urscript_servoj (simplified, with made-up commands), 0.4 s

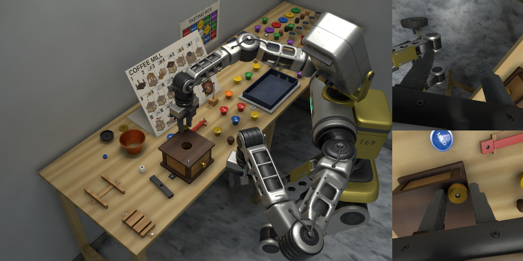R joints 99 9 -105 61 -76 83 82, 542 -40 119, 0 0 -100, -52 -85 0, 34. L joints 83 72 -65 134 -78 105 138, 301 260 183, 0 0 -100, 97 -26 0, 63. Torso joints 325. Base. Camera 325 1004 1140, 12 -70 -70, -99 -16 0
right: servoj([1.7246, 0.1497, -1.8288, 1.0628, -1.3213, 1.4444, 1.4300])
right: rq_move(177)
left: servoj([1.4496, 1.2574, -1.1270, 2.3461, -1.3642, 1.8270, 2.4151])
left: rq_move(108)
set_torso([0.325])
set_base([0.000, 0.000, 0.0000])

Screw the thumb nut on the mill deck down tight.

right: servoj([1.6942, 0.1564, -1.7705, 1.0633, -1.3766, 1.4765, 0.4688])
